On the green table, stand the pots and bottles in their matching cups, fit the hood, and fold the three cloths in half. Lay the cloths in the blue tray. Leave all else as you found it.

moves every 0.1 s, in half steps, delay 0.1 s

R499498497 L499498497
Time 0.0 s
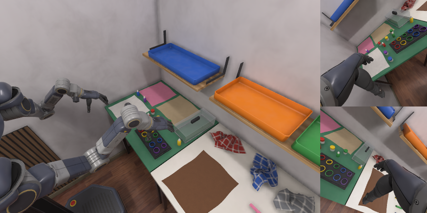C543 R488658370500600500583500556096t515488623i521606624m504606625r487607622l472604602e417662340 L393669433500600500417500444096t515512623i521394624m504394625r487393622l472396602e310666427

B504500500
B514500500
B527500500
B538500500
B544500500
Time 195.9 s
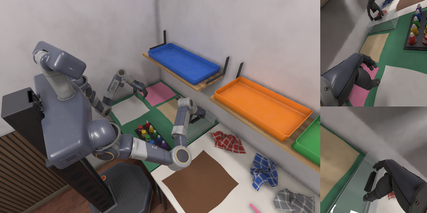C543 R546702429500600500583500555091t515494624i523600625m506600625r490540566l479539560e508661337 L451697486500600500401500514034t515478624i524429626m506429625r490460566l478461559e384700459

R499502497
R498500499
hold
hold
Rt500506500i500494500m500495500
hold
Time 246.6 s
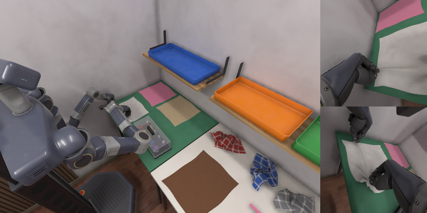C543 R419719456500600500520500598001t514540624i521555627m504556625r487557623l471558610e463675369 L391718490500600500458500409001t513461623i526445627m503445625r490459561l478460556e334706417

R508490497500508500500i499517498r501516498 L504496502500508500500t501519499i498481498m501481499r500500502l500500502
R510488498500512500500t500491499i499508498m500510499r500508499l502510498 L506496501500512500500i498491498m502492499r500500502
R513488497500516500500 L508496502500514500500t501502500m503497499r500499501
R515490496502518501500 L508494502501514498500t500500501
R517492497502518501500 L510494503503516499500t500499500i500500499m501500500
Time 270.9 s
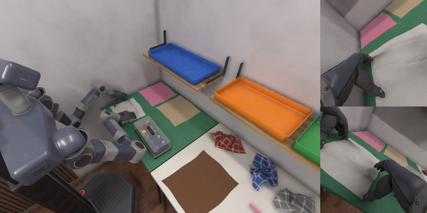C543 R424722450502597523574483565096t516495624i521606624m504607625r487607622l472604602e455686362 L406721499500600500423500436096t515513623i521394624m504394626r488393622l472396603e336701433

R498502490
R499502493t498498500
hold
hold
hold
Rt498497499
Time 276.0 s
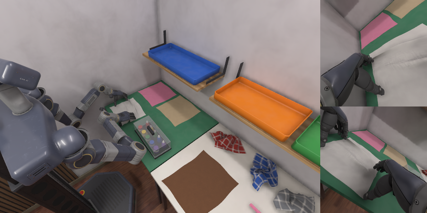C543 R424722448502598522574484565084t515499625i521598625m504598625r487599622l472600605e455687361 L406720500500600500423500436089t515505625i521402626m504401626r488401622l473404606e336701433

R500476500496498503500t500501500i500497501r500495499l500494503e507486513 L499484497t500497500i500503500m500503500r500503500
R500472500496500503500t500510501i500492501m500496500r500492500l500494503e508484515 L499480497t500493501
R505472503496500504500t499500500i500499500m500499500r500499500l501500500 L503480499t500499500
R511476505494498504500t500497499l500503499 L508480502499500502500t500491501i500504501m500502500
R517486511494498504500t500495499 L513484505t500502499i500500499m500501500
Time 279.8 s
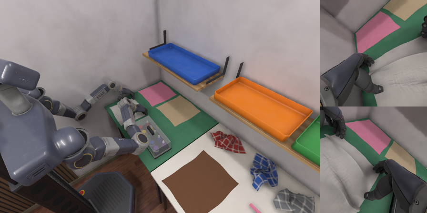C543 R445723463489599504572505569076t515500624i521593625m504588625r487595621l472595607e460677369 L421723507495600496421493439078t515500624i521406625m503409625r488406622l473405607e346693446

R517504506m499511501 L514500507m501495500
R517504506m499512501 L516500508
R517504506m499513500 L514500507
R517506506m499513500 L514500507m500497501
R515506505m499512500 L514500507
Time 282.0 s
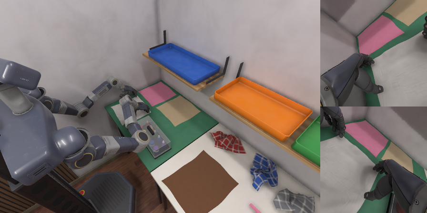C543 R448720465490599504575505566080t515500624i521593625m504596625r487595621l472595607e461675370 L424719509496600497421495439080t515500624i521406625m504405625r488406622l473405607e348690449

R474500485502504496500 L471500486
R475500483502504496500 L472500484503502499500
R475500483500506496500 L474498485504502497500
R477502484500506496500 L473502487502502496500
R479504485501504498500 L477504488e481510488
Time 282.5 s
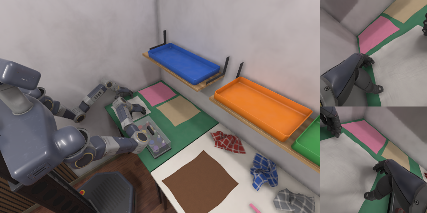C543 R442720461495600505578501562079t515500624i521593625m504594625r487595621l472595607e459677370 L417719506499600500419499441079t515500624i521406625m504406625r488406622l473405607e342696443

R485510490501502498500 L485510490
R494516495 L492516494
R497516496 L497516496
R499512497 L501512498
R499508497 L501508498
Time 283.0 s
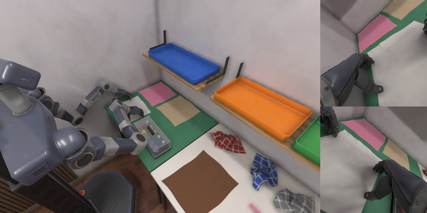C543 R438723459496600506579499561079t515500624i521593625m504594625r487595621l472595607e457680370 L413723504500600500419500441079t515500624i521406625m504406625r488406622l473405607e339698440

R499506497 L499506497
R499506497
L501502498500500500500
hold
Lm501500500
Rt500505500i500496500m500495500r500495500l500496501 L499502497t500496500i500505500m501504500r500503500l500510502
R497506496t500512500i500488500m500488500r500488500l500489502 L497502496t500488500i500513500m500512500r500511500l500518502
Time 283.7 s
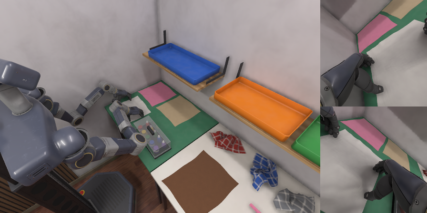C543 R438724459497600507579498561079t515500624i521593625m504594625r487595621l472595607e457680370 L413724504500600500419500441079t515500624i521406625m504406625r488406622l473405607e339698439

R496506496t500513500i500488500r500488500 L496502496t500488500i500513500r500511500l500517501
R495506493t500513500i500488500m500500501r500488500l500487501 L494502495t500489500i500513500m500512500r500511500l500513500
R493506492t500512500i500488500m500504500r500488500l500487500 L492502494t500489500i500512500m500512500r500512500l500506500
R493506492t500512500i500488500r500488500l500487500 L492502494t500490500i500512500m500512500r500512500l500505500
R494506495t500511500i500495500r500490500l500495500 L494502495t500490500i500505500m500512500r500512500l500504500
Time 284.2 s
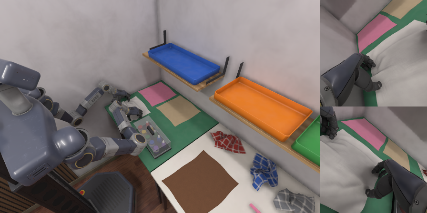C543 R437724458497600506579499561058t515511624i521576625m504592625r487577622l472577609e457680370 L412724504500600500419500441050t515486625i521425625m504418625r488422622l473427609e339699438

R496506496t500511500i500495500r500495500l501496500 L494502495t500490500i500505500m500512500r500506500
R496506496t501504499m500497500r500506500l501507500 L494502495t500495499m500501499r500504500
R496506494t501513498i500492498m500493500r500507500l500506500 L494502495t501486497i500510498m500503499r500504500l500504500
R496506494t502521496i500488497m500490500r500504500l500504500 L494502495500500500500t502478494i500514497m501505499r500505500l500505500
R493506492t502521495i500489497m500489500l500499500e501496503 L494502495t501480494i500514496m501507498
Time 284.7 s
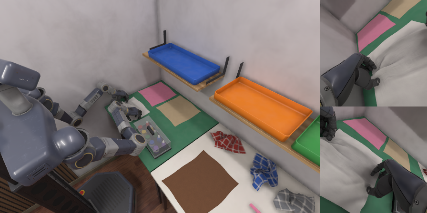C543 R436724457496600506579499561046t515519624i521565625m504594625r487573622l473576609e456681369 L411724503500600500419500441028t515474624i521433625m504429625r488434622l472432609e338699437

R491506491t501515496i500492498m500487500r500497500l500496500 L492500494i499509498m500507499r500504499l500503500
R491504491t501508498i500494499m500487500r500495500l500495500 L492500494t500497500r500504500l500504500
R491504491m500488499r500495500l500496500 L494498495t500502501i500502500
R490506493t500505499i500495499m500489499r500495500l500496500 L494500495t500504502i500502501m500501501r500504500l500504500
R490504493i499494499m500491500r500496500l500496500 L494500495t500506502i500501501
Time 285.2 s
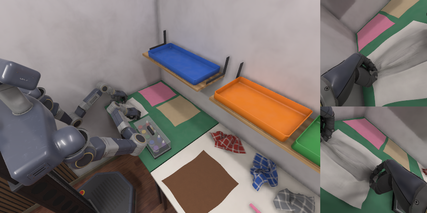C543 R435724456497600507579498561014t517540620i521554623m504585625r487569622l472571609e457680369 L409724502500600500419500441004t516459620i520444623m504436624r488440622l472439609e337700435

R490504493t500507498i499493498m500492500r500497500l500496500 L494500495t499505502i500500501
R490504493i499492498m500492500r500497500l500497500 L493500496r500502500l500502500
R490504493t501508497r500497500l500497500 L493500496t499503501
R491504491t501508498r500497500 L494500495t500503501i500499500
Rt501505499i500493498l500497500 Lr500501500
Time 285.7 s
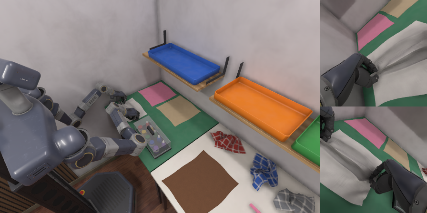C543 R434724456497600507579498561010t516540621i520552624m504579625r487564622l472566609e456681369 L408724501500600500419500441010t515466623i521445625m504436625r488444622l472442609e337701434

Rt500500501i500495499m500496500r500498500
Rt500498501i500496499m500497500r500498500l500498500 Lt500502500
Rt500497501i500497499r500498500l500498500
Rt500496501i501499500
Rt500496501r500499500 Lt500501501
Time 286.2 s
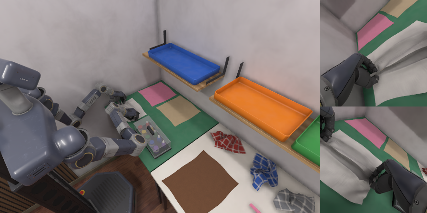C543 R433724455497600507579498561012t515537622i520550624m504578625r487560622l472562609e456681369 L408724500500600500419500441014t515469624i521444625m504436625r488445622l472443609e336701434

Rt500496502i500501501m500498501 Lt500498500
R497502496t500496501 Lt501491498i500504499m500503499
R497500496 Lt501484495i500508498m500506499
R497498496497500501500m500497500r500499500l501499500 Lt502481493i500510496m500507498
R499494497497498501500 Lr500501500l500501500
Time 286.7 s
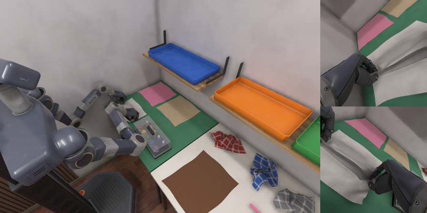C543 R433724455497600506579499561018t515532624i521551625m504578626r487559622l472561609e456681369 L407724500500600500419500441003t516461622i521447624m504439624r488445622l472443609e336701434

R501490498t500496500i500515500m500487499r500508500l500508500 Lt501485494i499510496m500504499r500502500l500502500
R501486498498498499500m500490500r500508500l500507500 L497498496
R501486498498498499500l500506500 Ll501502500
R498486499498498499500m500499500 Lt502485494i499512496m500502500r500501500
R501486498498498499500 Lr500501500l500502500
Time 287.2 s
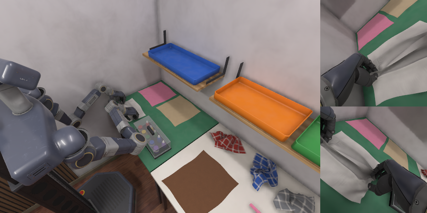C543 R433721455497600504578500562023t515528624i521565625m504566625r487567622l473568609e456680370 L407724500500600500419500441000t516460622i521446625m504444623r488447622l472445609e336701434

R501488498500496500500 L499498497t502484494r500502500
R501488498 Li500513495m500503499l500502500
R499488497498498499500 Lt502483493r500502500
R499492497 Lt502482493
R500494500 L499498497l500501500
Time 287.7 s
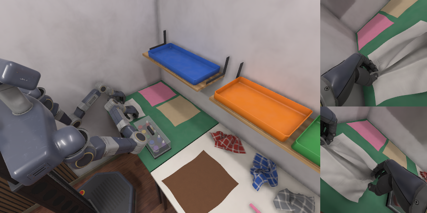C543 R433718455498600503577500564023t515528624i521566625m504567625r487567622l473568609e457679371 L407724500500600500419500441000t516460623i523447625m504445623r488450622l472448609e336701434

Lm501503499
Li497514495r500501500
hold
Lt502482493l500501500
Li498515494m500503499r500501500
R499500497501498498500t500495500i500505500m500505500r500505500l500505500
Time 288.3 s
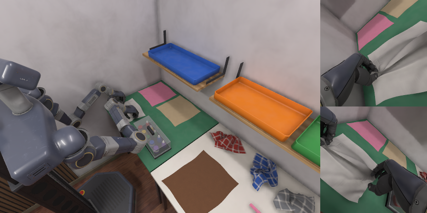C543 R433717455498600503577500564023t515528624i521566625m504567625r487567622l473568609e457678371 L407723500500600500419500441000t515460623i521447626m505446623r488451622l472449609e336701434

R501498498t500486500i500514500m500513500r500511500l500514500
R503498499m500513500r500512500l500513500 Lt503481492m500503499r500501500l500501500
R504498500498498499500m500508500r500509500
R506500501 Li499516494
R505500503498496499500 Lm500503499
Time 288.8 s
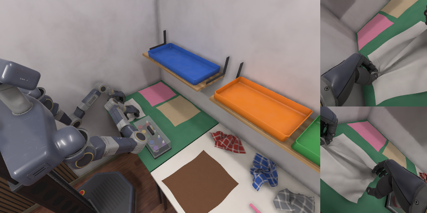C543 R434717455499600502576500565050t515515624i521579625m504580625r487579622l472582609e458678371 L407723500500600500419500441000t515460623i521447626m504446624r488452622l472450609e336701434

R505500503498496499500
R506500501499496497500 Lt503480492m500504499
R506502501 Lr500501500
R504506500498498499500 Ll501501500
R503508499 Lt503479491
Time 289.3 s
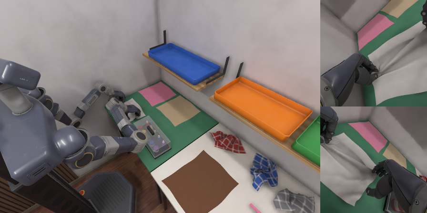C543 R435718456500600501574499568051t515514624i521580625m504580625r487581622l472583609e458677371 L407723500500600500419500441000t515460623i522448626m504447624r488452622l472450609e336701434

R501510498 Li497516493
R499510497
R501510498e503498499
R501510498 Lm501504498
R501510498
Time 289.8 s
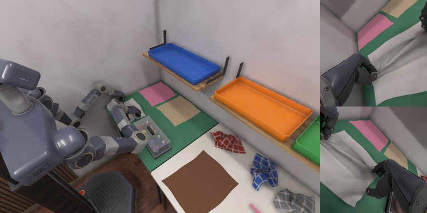C543 R436721456500600500573500568051t515514624i521580625m504580625r487581622l472583609e458678371 L407723500500600500419500441000t512460623i518446626m504447624r488453622l473451609e336701434

R498510499t500499501
R498510499
R499510497i501501500
R501506498i501501501
R501504498
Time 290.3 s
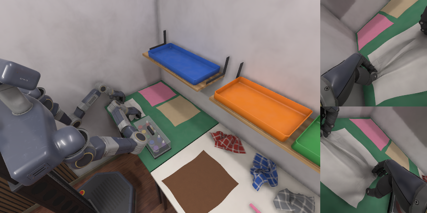C543 R436724456500600500573500568052t515513625i521580625m504581625r487581622l472583609e458679370 L407723500500600500419500441000t512460623i518446626m504447625r488453622l473451609e336701434

Lt505480492
hold
Rt500501499i500502500
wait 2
R499502497i499502500
R499500497
R499496497t500500501
R500490496i500502500
R500486496
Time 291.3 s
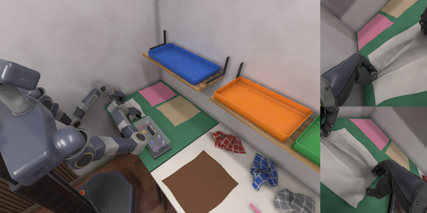C543 R436724456501600500573500568052t515513624i521581626m504580625r487581622l472583609e458679370 L407723500500600500419500441000t512460623i518447626m504447625r488453622l473451609e336701434

R502486496
R500486496i500499500
R500486496
R500486496
R499488493i500499500
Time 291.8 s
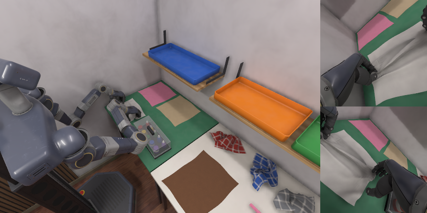C543 R436720455500600500573500568052t515513625i521581626m504580625r487581622l472583609e458678370 L407723500500600500419500441000t512460623i518446626m504447625r488453622l473451609e336701434

R500488491
R500488491
R500488491
R500488491
R500488491
